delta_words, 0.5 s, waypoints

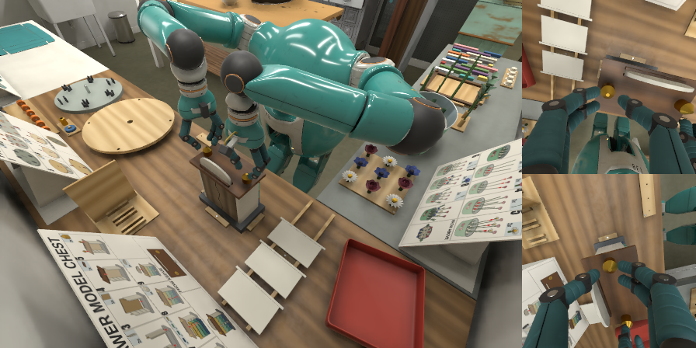R -145 435 489, 0 100 -1, 80 1 61, 25, tips 0 -22 145, 12 20 146, -12 20 147. L -30 434 394, 0 100 0, -87 0 50, 25, tips 0 21 146, 12 -20 147, -12 -21 147. Base. Camera 668, 1 76 65, 100 -1 0

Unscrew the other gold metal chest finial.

R down 22 away 2 cw 69 tipright 1 close 1t500500500i500500500m500499500 L right 2 down 22 cw 69 open 1t500500500i500499500m500500500 B501500500
